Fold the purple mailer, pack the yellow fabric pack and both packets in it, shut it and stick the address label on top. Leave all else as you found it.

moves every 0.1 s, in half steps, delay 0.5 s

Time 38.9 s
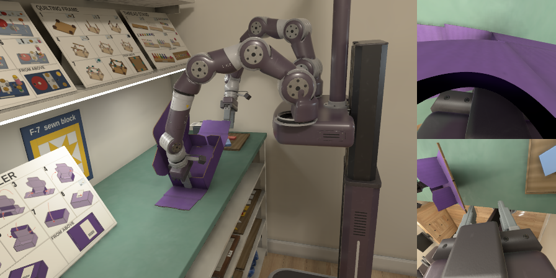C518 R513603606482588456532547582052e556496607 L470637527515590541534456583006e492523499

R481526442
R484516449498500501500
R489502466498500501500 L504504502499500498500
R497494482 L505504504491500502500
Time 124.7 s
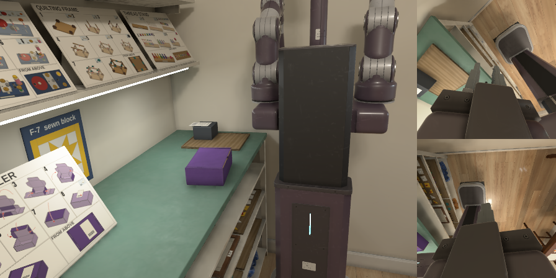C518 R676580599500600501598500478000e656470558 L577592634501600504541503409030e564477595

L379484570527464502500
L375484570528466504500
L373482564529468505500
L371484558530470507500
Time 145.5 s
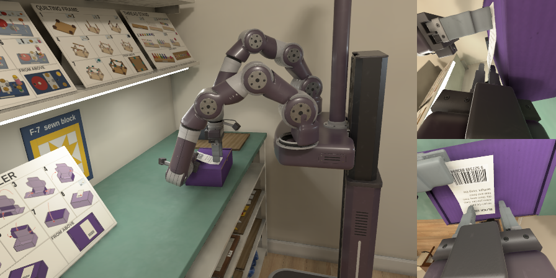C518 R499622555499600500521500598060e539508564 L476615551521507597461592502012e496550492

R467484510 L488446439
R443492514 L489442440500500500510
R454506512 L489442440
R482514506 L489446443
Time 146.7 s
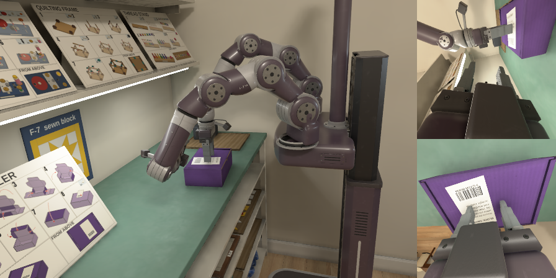C518 R490621557499600500521500598060e535512565 L469594520521507597462592502050e498537472

hold
hold
hold
hold
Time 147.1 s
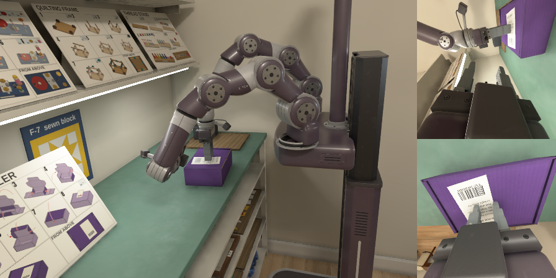C518 R490621557499600500521500598030e535512565 L469594520521507597462592502050e498537472

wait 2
R503494500
R497486502
R464486510
R437492516
R447504513
R479514506500502503530
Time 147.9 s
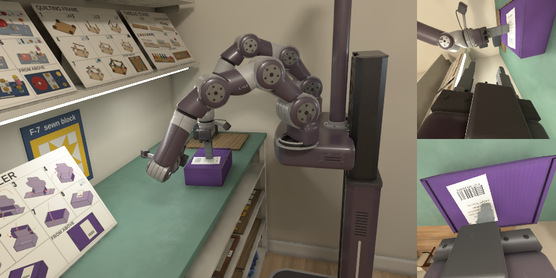C518 R490621557500600500521500598000e535512565 L469594520521507597462592502050e498537472

hold
hold
hold
R503502500500498497530
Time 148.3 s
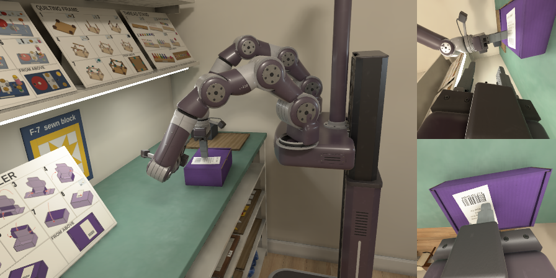C518 R483620558500600500521500598000e533514566 L469594520521507597461592502050e498537472

hold
R503504500500500500500
hold
hold
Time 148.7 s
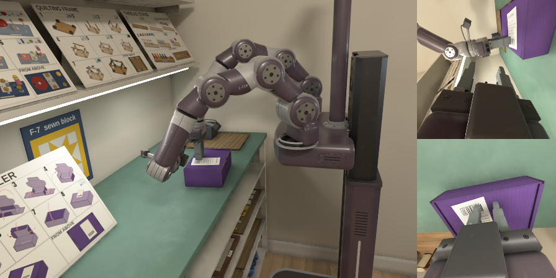C518 R480621559499600500522500598030e531516566 L469594520521507597461592502050e498537472

hold
hold
hold
R504484502
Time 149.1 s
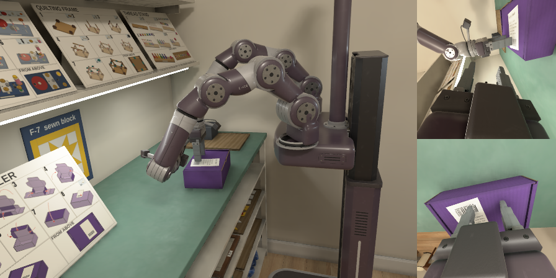C518 R480621559500600500521500598060e531517566 L469594520521507597462592502050e498537472

R508462507
R520436533
R539424564
R546418580
R548420582
R543428573
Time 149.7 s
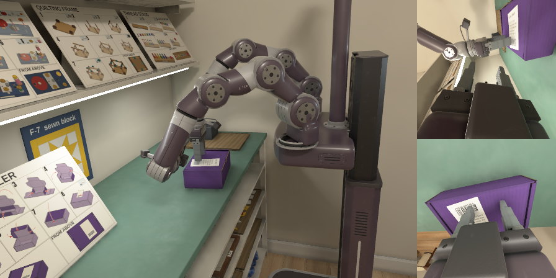C518 R480618559500600500522500598060e532514567 L468594520521507597462592502050e498537472

R535442559
R522466536
hold
hold
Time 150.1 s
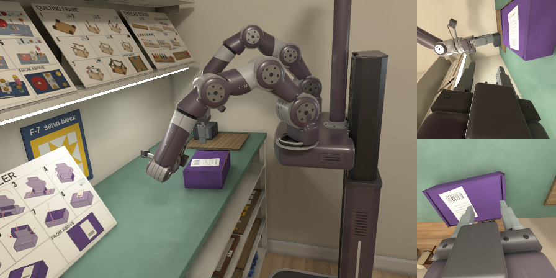C518 R489602574499600500521501598060e543501575 L469594520521507597462592502050e498537472

hold
hold
hold
R504498505
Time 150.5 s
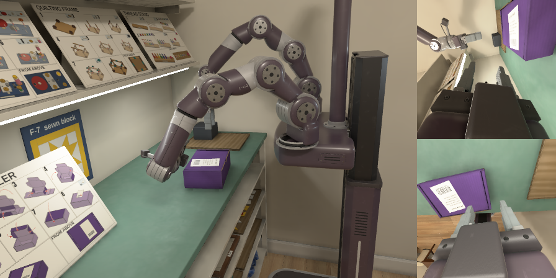C518 R493594582499600500521500598060e549496578 L469594520521507597462592502050e498537472

hold
R502498503
hold
hold
R504512466500496500495
